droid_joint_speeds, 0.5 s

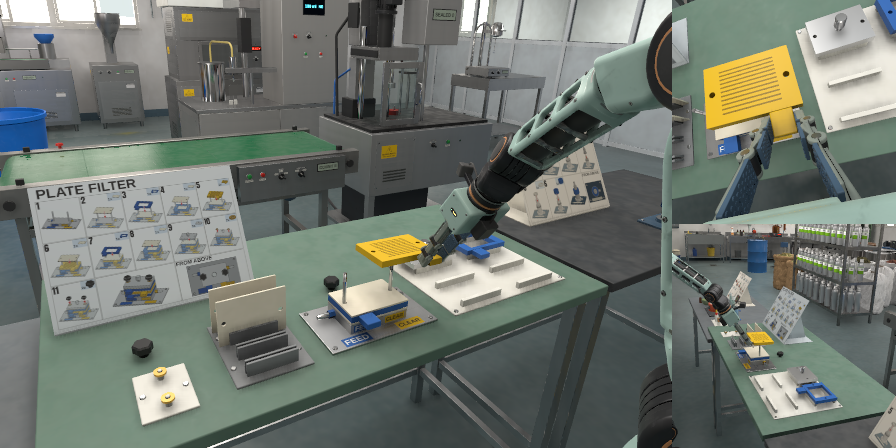R joints -24 8 -47 120 36 28 135, 534 -139 159, 55 -3 -84, -9 -100 -3, 31. Torso joints 301. Base. Camera -54 510 577, 76 -52 -39, -56 -83 2

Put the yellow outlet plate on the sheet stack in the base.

[-0.29, -0.03, 0.01, 0.05, -0.29, -0.13, 0.51, 1.00, 0.000, 0.000, 0.000, 0.000]
